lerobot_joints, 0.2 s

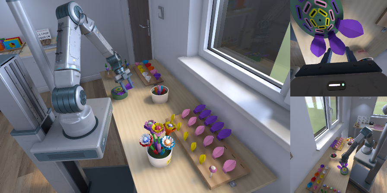R joints -91 39 -21 116 -15 32 139, 254 392 56, 32 -18 -93, 76 63 14, 45. Torso joints 519. Base. Camera 410 -601 704, -4 81 -59, 100 -1 -9
{"j1.pos": -91.3, "j2.pos": 39.5, "j3.pos": -21.0, "j4.pos": 116.4, "j5.pos": -14.9, "j6.pos": 32.1, "j7.pos": 139.2, "grip.pos": 41, "t1.pos": 519.1, "forward.pos": 0.0, "left.pos": 0.0, "turn_left.pos": 0.0}

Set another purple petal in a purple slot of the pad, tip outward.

{"j1.pos": -93.5, "j2.pos": 40.8, "j3.pos": -22.4, "j4.pos": 116.0, "j5.pos": -15.8, "j6.pos": 32.5, "j7.pos": 141.2, "grip.pos": 40, "t1.pos": 519.1, "forward.pos": 0.1, "left.pos": 0.0, "turn_left.pos": 0.0}
